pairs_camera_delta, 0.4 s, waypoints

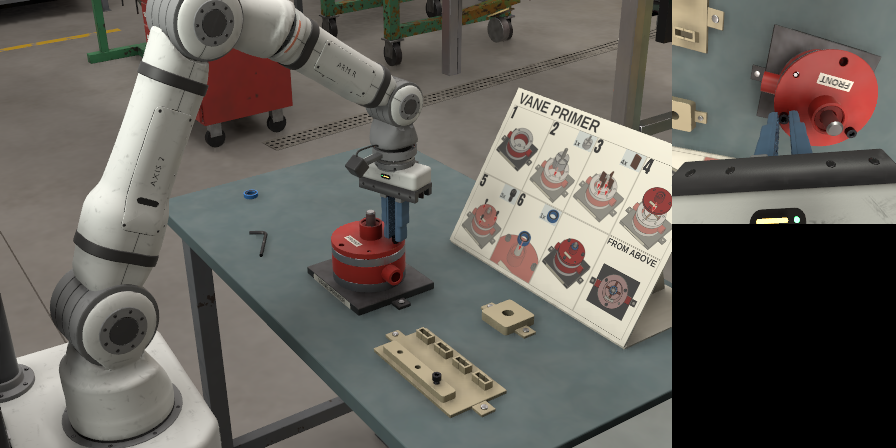R 97 12 1474, 4 89 45, -77 -26 59, 12. Camera 1632, -4 -89 -45

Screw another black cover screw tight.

position x=+0 y=+0 z=+0 rotation rx=-0.1 ry=-2.7 rz=-1.3 grip=+15
